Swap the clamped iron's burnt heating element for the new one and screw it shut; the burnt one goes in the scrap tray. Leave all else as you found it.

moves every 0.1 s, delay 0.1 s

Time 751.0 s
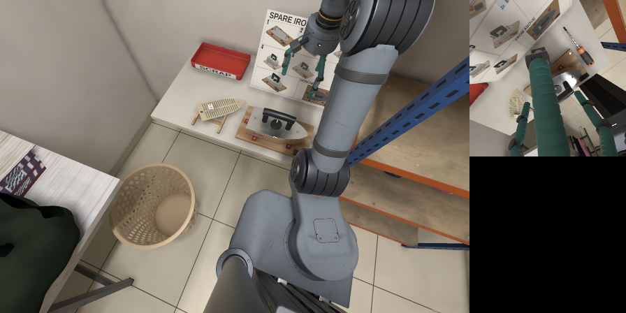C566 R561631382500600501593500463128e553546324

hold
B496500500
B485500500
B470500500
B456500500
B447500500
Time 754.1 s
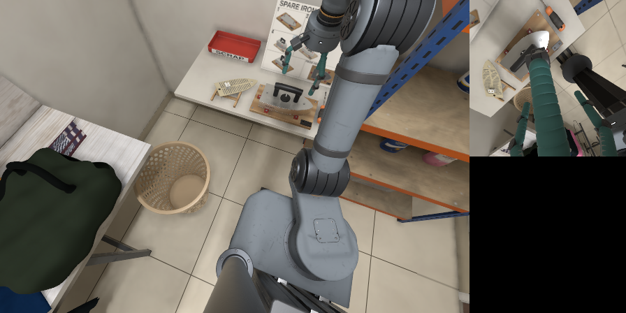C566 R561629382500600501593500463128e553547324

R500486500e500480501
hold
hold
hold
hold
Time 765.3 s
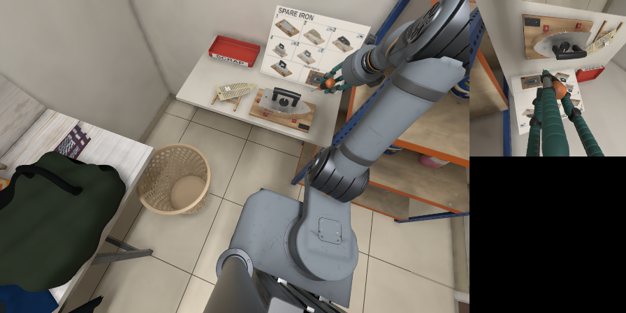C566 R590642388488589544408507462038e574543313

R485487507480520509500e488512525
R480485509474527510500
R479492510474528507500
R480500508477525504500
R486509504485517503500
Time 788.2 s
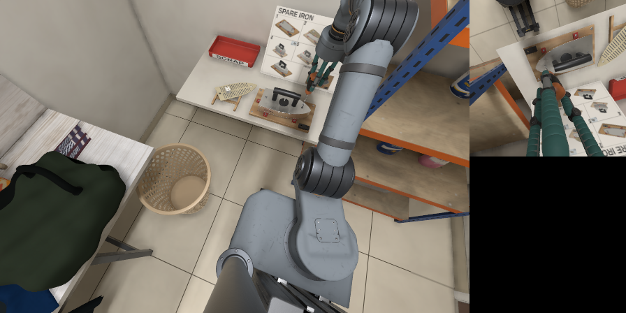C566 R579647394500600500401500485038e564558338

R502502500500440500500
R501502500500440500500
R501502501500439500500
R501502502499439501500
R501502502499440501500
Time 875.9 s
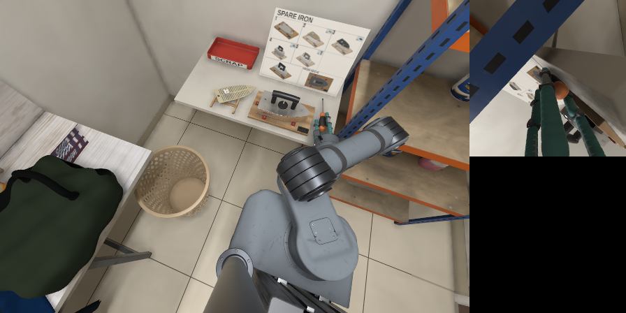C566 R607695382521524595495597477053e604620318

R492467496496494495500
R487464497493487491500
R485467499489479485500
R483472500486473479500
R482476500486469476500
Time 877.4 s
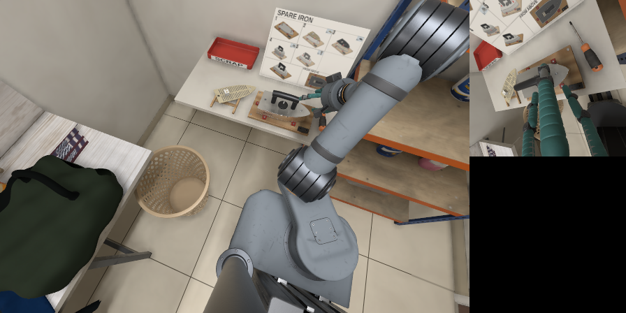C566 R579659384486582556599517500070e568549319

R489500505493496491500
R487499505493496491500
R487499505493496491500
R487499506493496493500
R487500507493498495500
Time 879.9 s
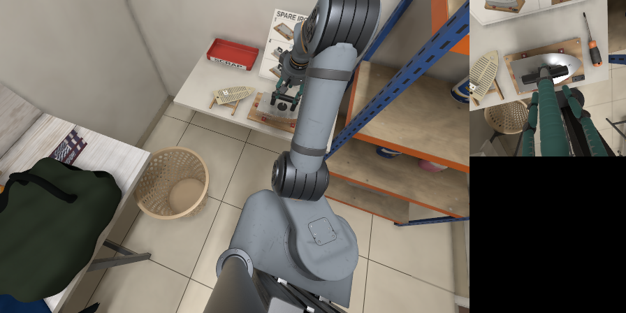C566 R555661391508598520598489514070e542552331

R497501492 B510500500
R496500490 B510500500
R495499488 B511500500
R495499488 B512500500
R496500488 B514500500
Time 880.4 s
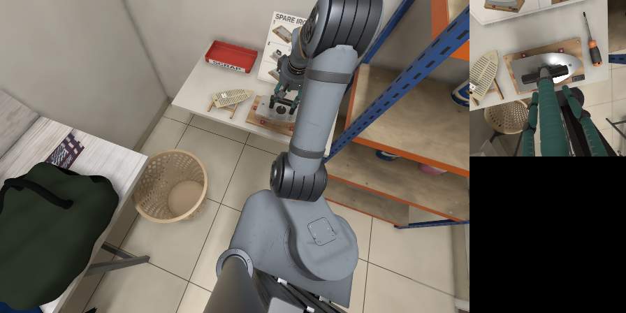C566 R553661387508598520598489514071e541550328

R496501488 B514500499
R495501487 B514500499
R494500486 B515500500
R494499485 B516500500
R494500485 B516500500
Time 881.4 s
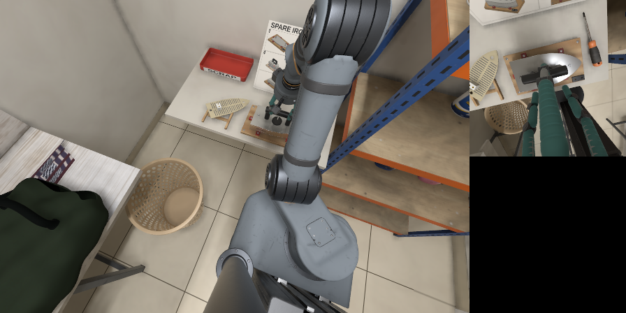C566 R547661371508598520598489514070e536545318

R494500484 B517500500
R494500484 B517500499
R494500484 B517500499
R494500484 B517500500
R494500484 B517500500
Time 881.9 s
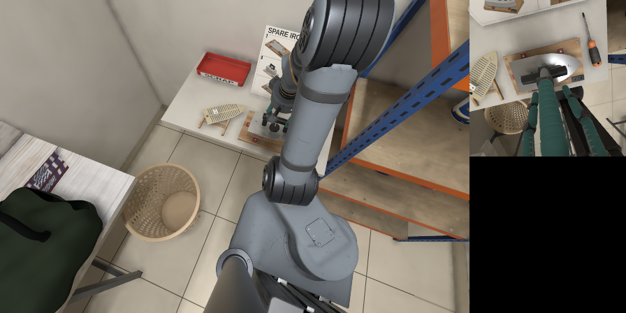C566 R544661363508598520599489513070e533542312

R494500485 B516500500
R494500485 B516500500
R495500485 B515500500
R495500486 B515500500
R495500487 B514500500
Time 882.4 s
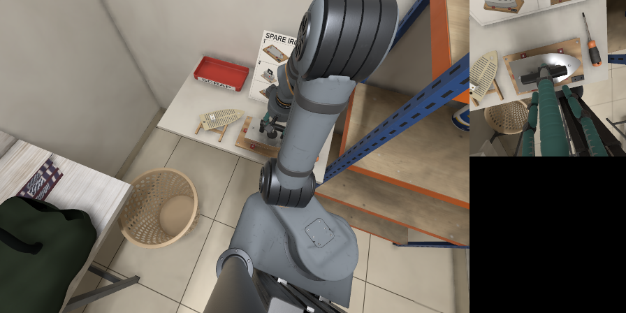C566 R541661354508598520598489514070e531540306

R495500488 B514500500
R495500488 B513501500
R496500489 B512501500
R496500490 B511499500
R496500490 B510499499
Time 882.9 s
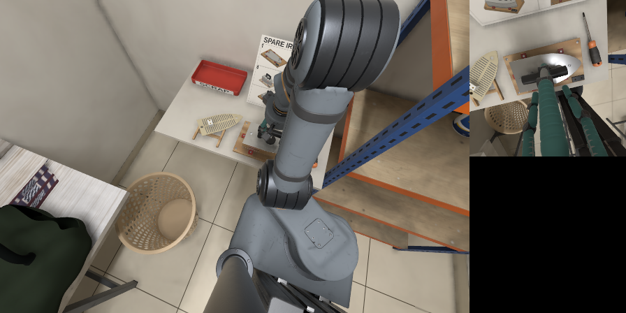C566 R538661348508598520598489514070e529539301

R497500490 B509501499
R496500492 B508501500
R496500493 B507500500
R499500494 B507500500
R500500495 B506500500
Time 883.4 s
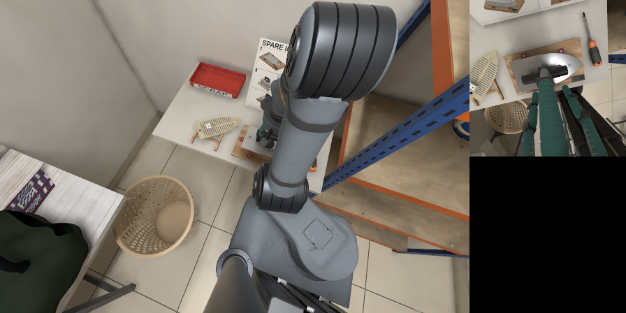C566 R536661343508598520599489513070e526539297

R498500497 B504500500
R498500497 B503500500
hold
hold
R500500500
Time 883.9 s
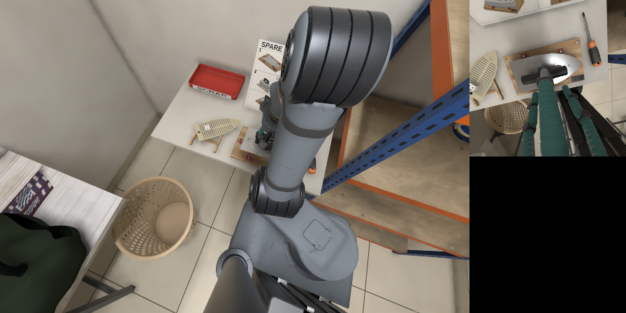C566 R536661341508598520598489514070e525539296

hold
hold
hold
hold
hold
Re498502496
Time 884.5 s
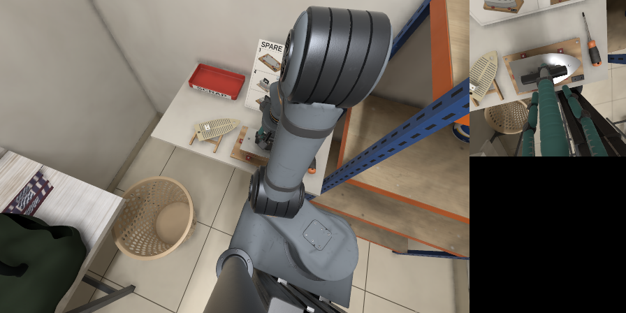C566 R535661341508598520599489514070e524539296

hold
Re498504493
Re499506491
Re499507490
R500499500e499507490
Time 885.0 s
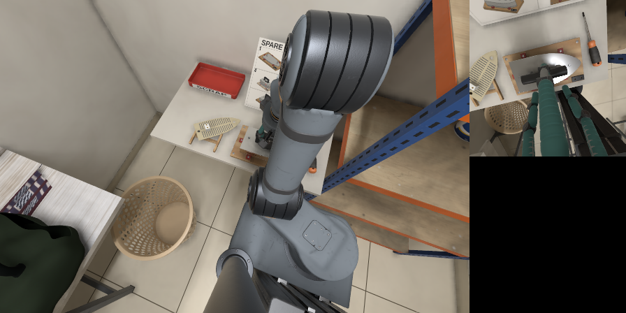C566 R535658341508598520598489514070e524538293

Re499508490
Re499509490
Re499509490
Re500509491
Re500508493
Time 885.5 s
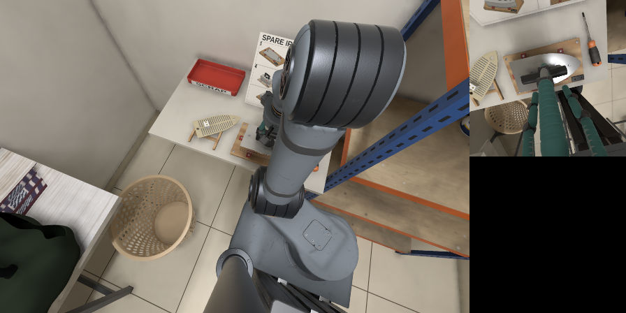C566 R535652341508598520599489513070e523537286

Re499507494
R500501500e499506495
Re500505496
hold
hold
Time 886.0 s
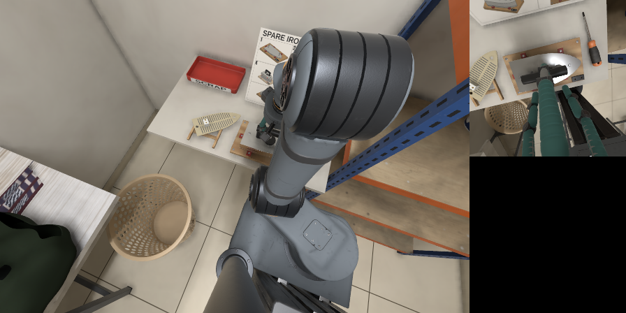C566 R535649341508598520598489514070e523536284

hold
R500510503
R500519506e499505521
R501523507e498507524
R501522506e499508522
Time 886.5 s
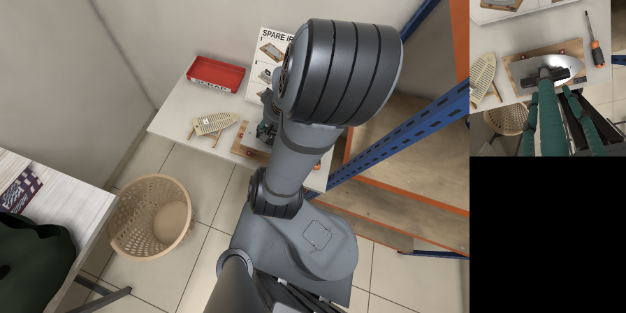C566 R535654343508598519599489514070e523537288

R501518504e500507517
R501513502501500500460e500506511
R501507501500500500460e500504505
R500502501500500500460
R500499500500500500463
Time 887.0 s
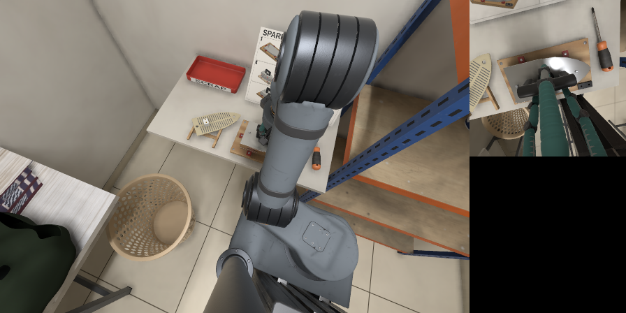C566 R536661344508598519599490513058e523540297

hold
hold
hold
hold
hold
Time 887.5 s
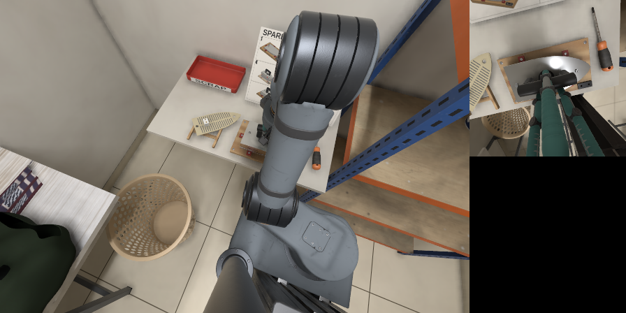C566 R536660344508598519599490514039e523540297

hold
R500500500
hold
R500499500
R500498500e496501495
Re496501495
hold
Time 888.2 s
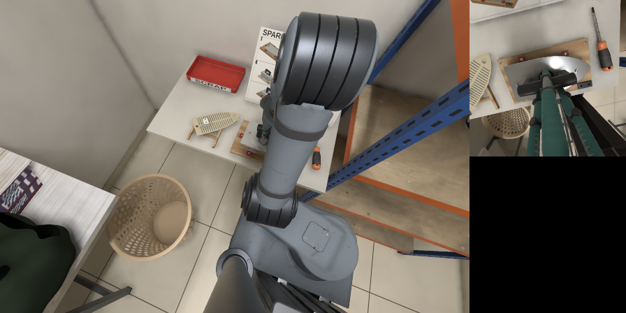C566 R536660344507598519599490514039e522541295

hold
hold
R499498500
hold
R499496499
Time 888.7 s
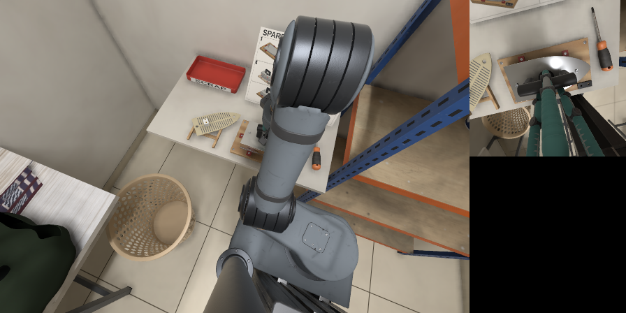C566 R536660344508598519599490513039e522541295

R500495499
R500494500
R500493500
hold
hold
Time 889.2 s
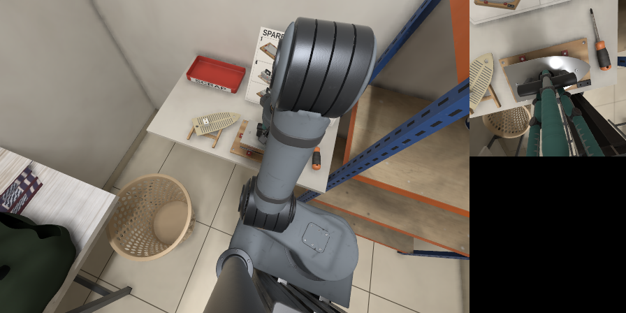C566 R536658344508598519599490513039e521540293

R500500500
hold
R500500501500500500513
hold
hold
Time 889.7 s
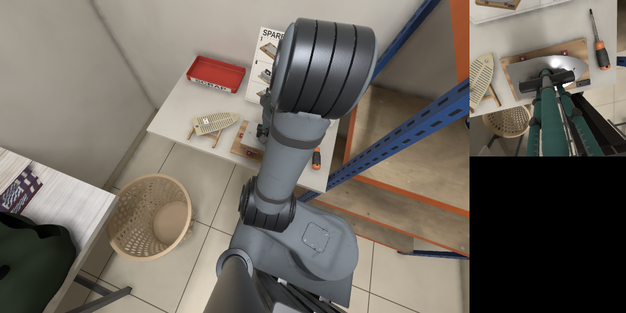C566 R536658344508598519598489514042e521540293

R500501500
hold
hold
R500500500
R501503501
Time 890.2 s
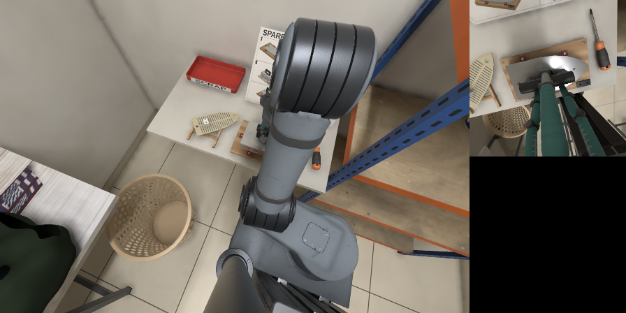C566 R536658344508598519599489513054e521540293

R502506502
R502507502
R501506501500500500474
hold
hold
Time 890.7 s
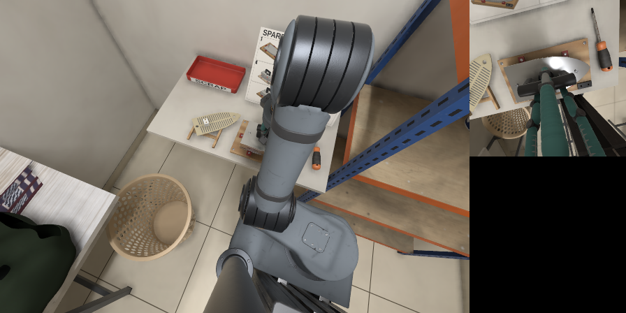C566 R536660345508598519599489513051e522541296

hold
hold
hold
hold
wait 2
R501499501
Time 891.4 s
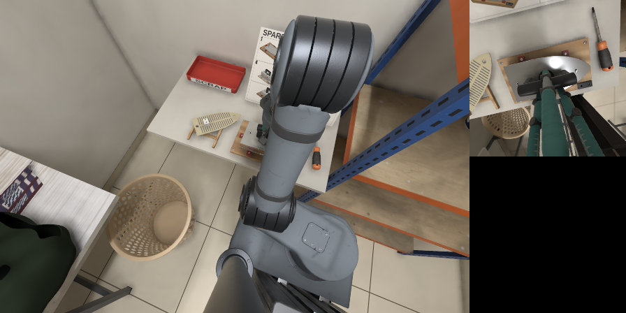C566 R536661345508598519598490514039e522541296

R501498500
hold
hold
hold
R500497500
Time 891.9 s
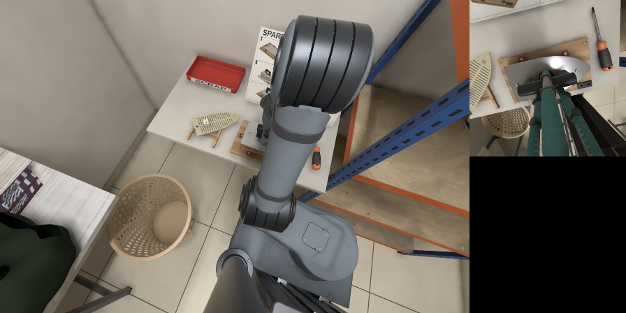C566 R536660344508598519599490514039e522541296

hold
R500496499
R500495499
R500494500
R500492500
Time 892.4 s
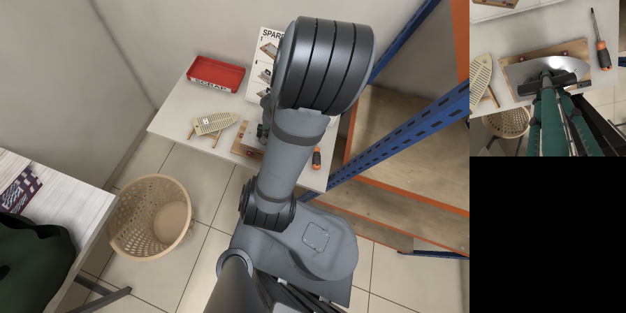C566 R536659344508598519599490514039e522541294

R500491500
R500491500501500500500
R500496499
hold
R499499500
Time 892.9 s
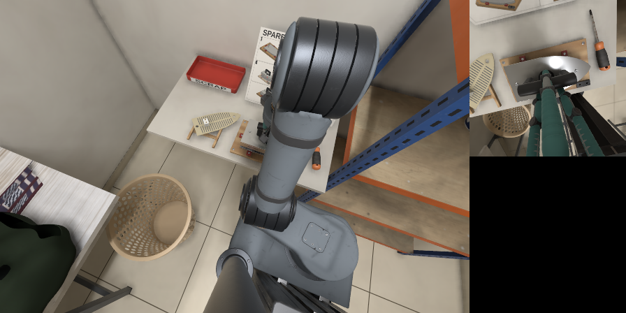C566 R536657344508598519599490514039e521540293

R500493499
R500485499
R500477500
R499472501
R495476502500498500500
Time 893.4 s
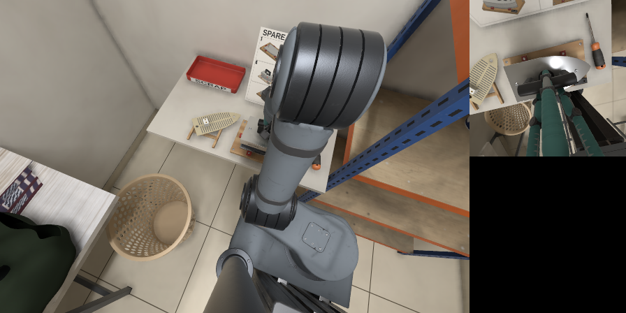C566 R536649344507598519599490514039e520538287

R489483505500496500500
R483489507500494500500
R478491509500492500500
R473493511501490500500
R470495512501489500500e490503504
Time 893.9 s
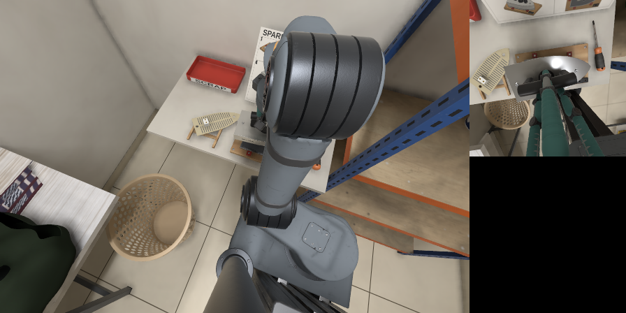C566 R526642348505598519596489526039e517538285

R468496512500487500500e489504506
R468496513501486500500
R468497513501486501500
R469497513501486501500
R470497512500486501500
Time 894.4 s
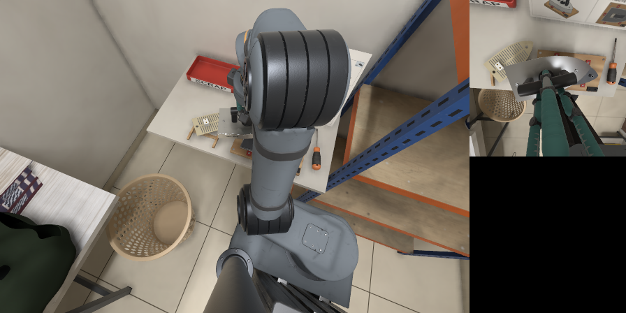C566 R510641355501598520588489547039e513539288

R470498512500487501500
R471499512501487500500
R472499512501486500500
R472498511501486501500
R472498511500486501500
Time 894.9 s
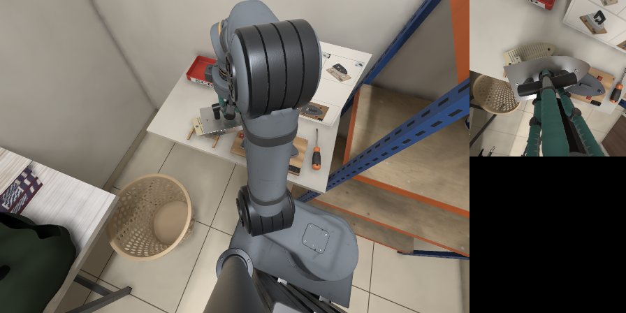C566 R493641362495598520571489570039e508542296

R472499511500486501500
R472500511500486500500
R472500511501487500500
R471500511501487501500
R472500512501486501500
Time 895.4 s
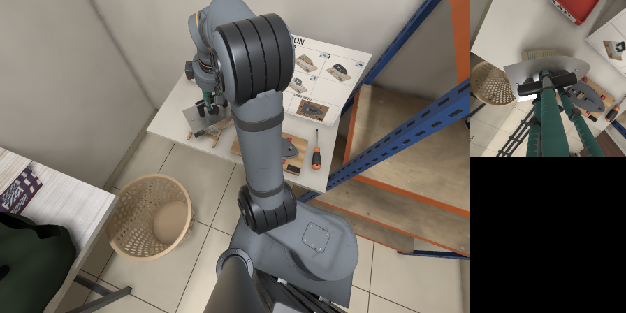C566 R479641368492598518552489584039e504545303

R472500512500486501500
R471501512500486501500
R471501511501487501500
R471502511501487501500
R471502512500486500500
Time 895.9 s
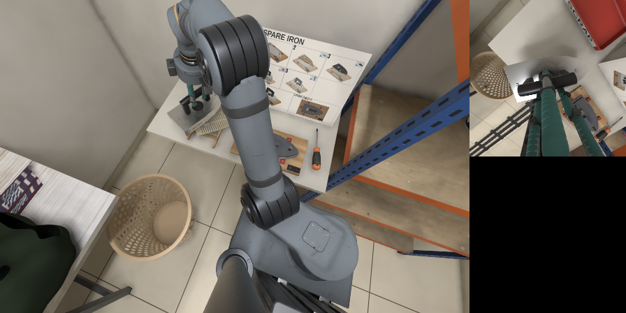C566 R462643375487598514526490596039e497553314

R470503512500486500500
R470505513501487501500
R471506512501488502500
R473506511500489501500
R475508510500490501500
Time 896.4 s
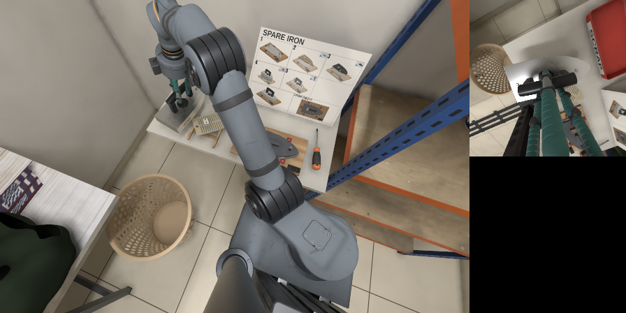C566 R447646381484598510504490599039e491562323

R477510510501490501500
R481511508501491501500
R485512506501493501500
R489514505500496501500
R492514504500497500500
